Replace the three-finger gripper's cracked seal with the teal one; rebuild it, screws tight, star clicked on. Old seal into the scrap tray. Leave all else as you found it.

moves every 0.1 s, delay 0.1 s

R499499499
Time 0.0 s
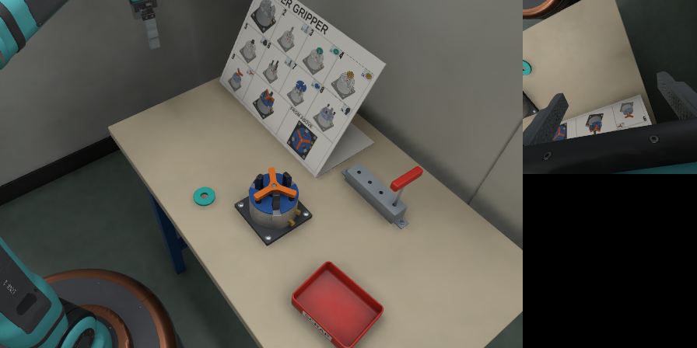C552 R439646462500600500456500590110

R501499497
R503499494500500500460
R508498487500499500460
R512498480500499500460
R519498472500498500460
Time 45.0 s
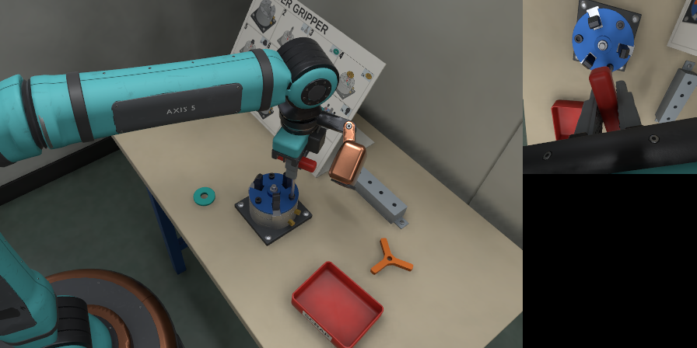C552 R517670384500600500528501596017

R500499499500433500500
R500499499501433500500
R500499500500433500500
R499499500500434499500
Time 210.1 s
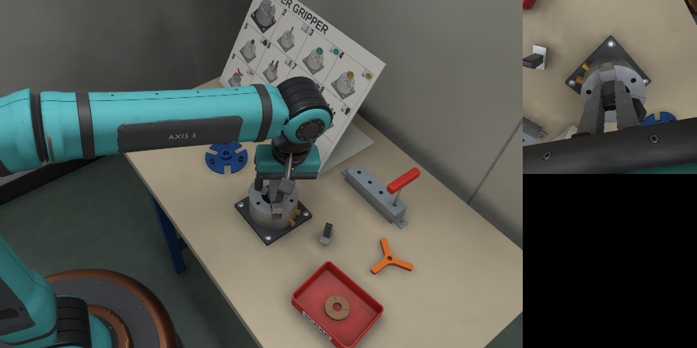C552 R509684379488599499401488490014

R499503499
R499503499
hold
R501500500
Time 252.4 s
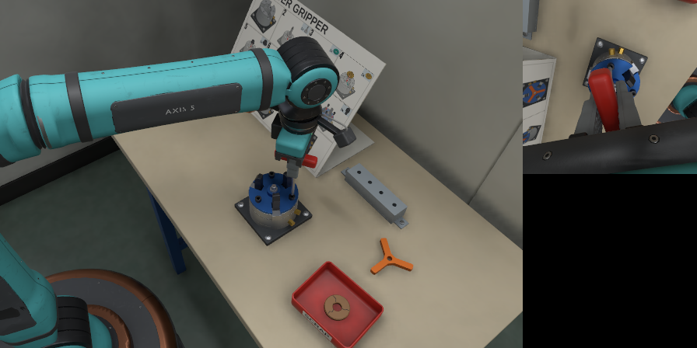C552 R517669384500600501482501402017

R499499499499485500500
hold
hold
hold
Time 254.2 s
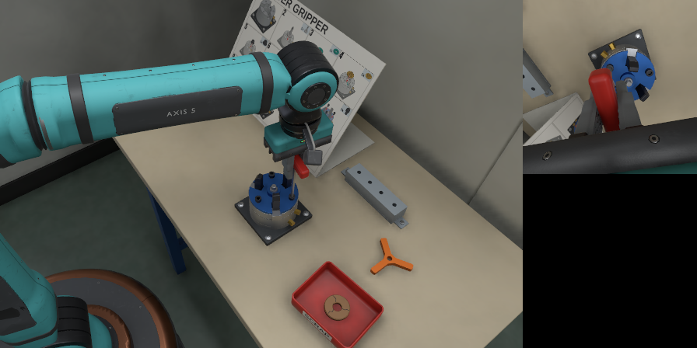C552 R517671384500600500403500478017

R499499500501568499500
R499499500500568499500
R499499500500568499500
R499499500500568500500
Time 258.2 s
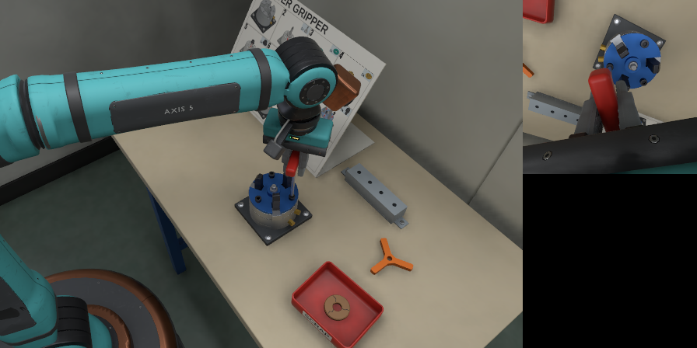C552 R517669384500600500400500510017

R499499500500434500500
R499498500500434500500
R499499500500434500500
R499499500500434501500
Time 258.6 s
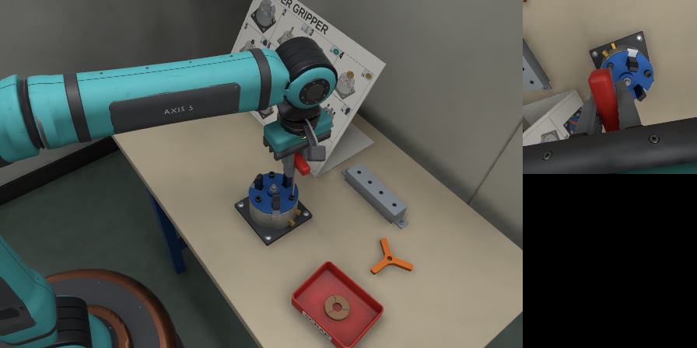C552 R517669384501600500424501435017

R499499500500434501500
R499498499500444500500
R499498499500466500500
hold
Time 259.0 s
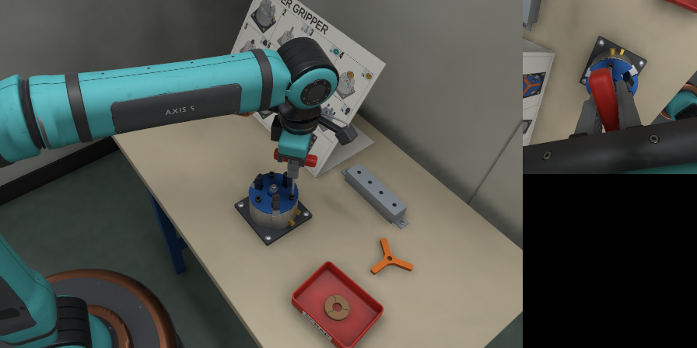C552 R517669384500600501488501401017

R499499500499497500500
hold
R499499500
hold
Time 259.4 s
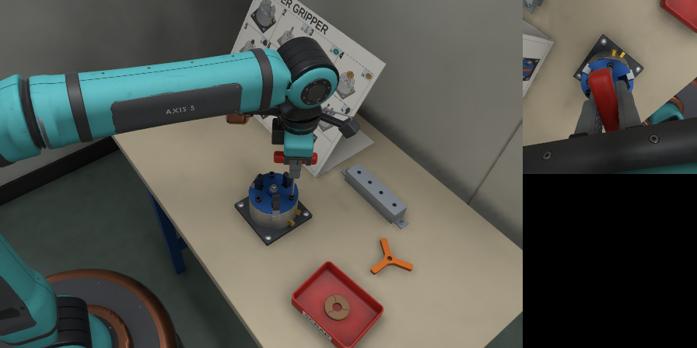C552 R517669384500600500494500400017

R499500499
R499502499
R499504499
R499504500500503500500
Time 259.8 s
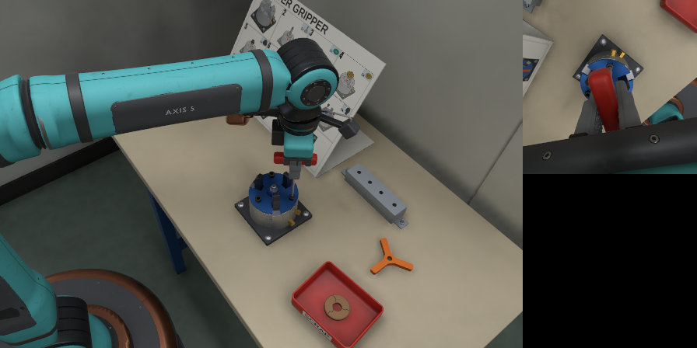C552 R517670384500600500494500400017

R500503500500510500500
R499501500500524500500
R499499500500542500500
R499499499500557500500
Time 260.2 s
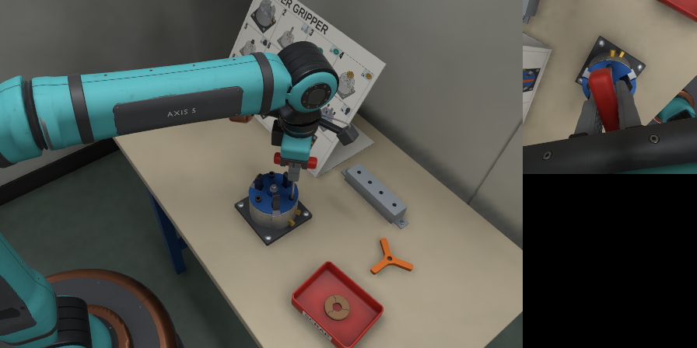C552 R517671384500600500469500405017

R499499499500565500500
R499499499501568499500
R499499499500568499500
R499499499500568499500
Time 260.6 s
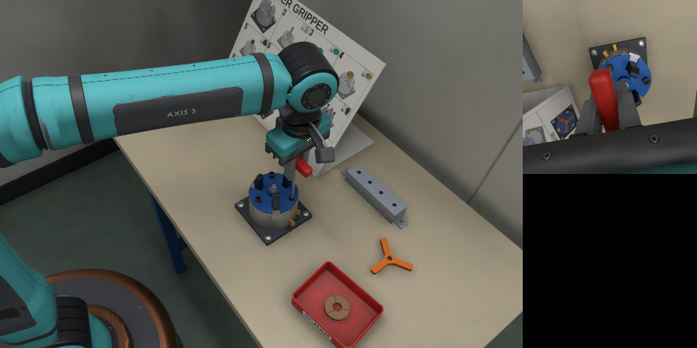C552 R517671384500600501410500456017

R499499500500568500500
R499499500500568500500
R499499500499568499500
R499499500499568499500
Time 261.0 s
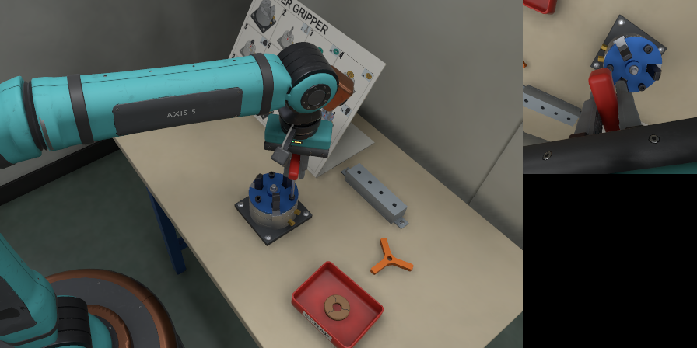C552 R517671384500600500407499537017

R499499499499568499500
R499499499500567499500
R499499499500567499500
R499499500499567499500
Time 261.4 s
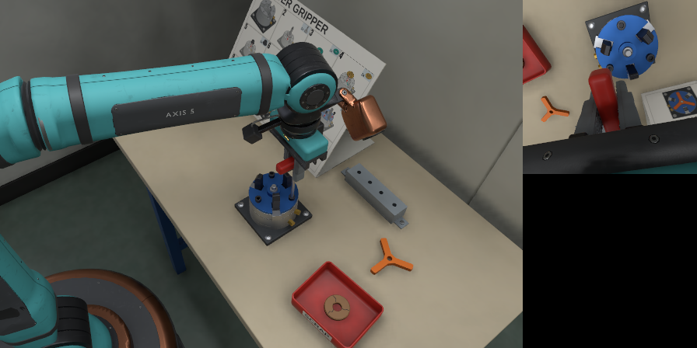C552 R517671384500600501464499593017

R499499500499568500500
R499499500499568500500
R499499500499568500500
R499499500499568500500
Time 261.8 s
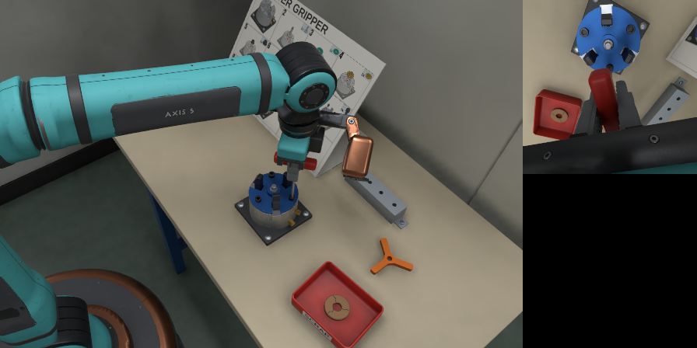C552 R517671384501600500545500589017

R499499499500568500500
R499499499500568500500
R499499499500568500500
R499499500500568500500
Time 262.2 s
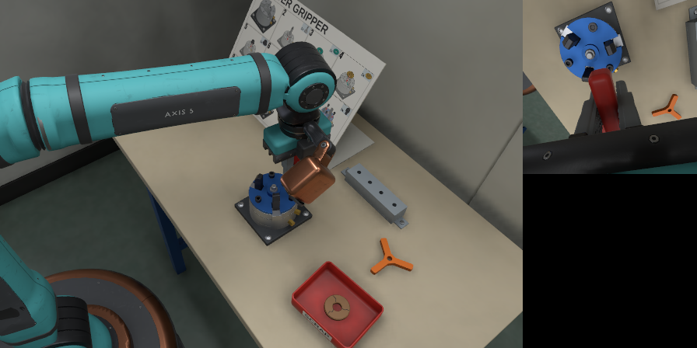C552 R517671384501600500596499527017

R499499500500568500500
R499499500500568500500
R500498499500560500500
R500495499
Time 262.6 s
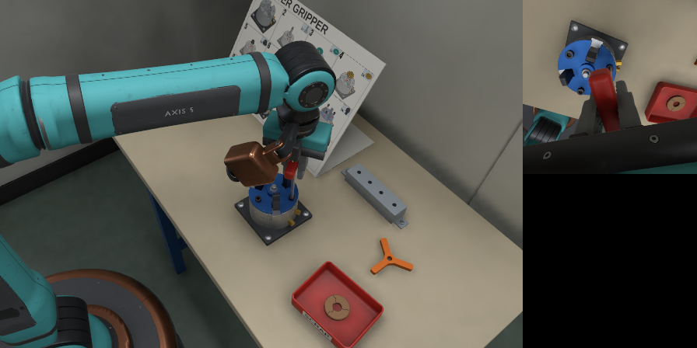C552 R517671384500600499586499449017

R500493499500507500500
R499492499500474500500
R499494499500451500500
R499496500500439500500
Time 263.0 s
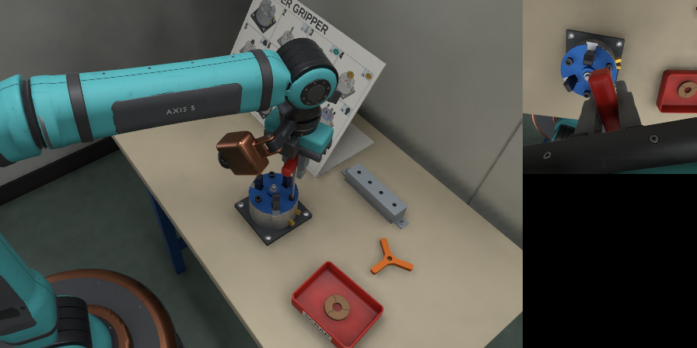C552 R517670384500600499593500462017

R499498500500436500500
R499499500500435500500
R498499500500434500500
R499499500500434500500
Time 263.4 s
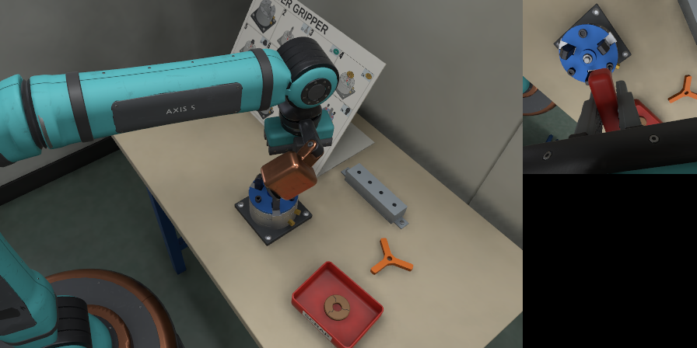C552 R517669384500600500592501540017

R499498500500434499500
R499499499500434499500
R499499499500434499500
R499499499500434500500
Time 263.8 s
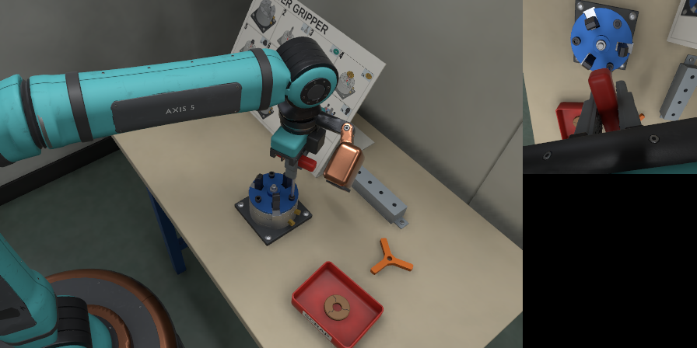C552 R517669384500600499535501594017

R499498500500435500500
R499498500500435500500
R499498500500434500500
R499499499500434500500
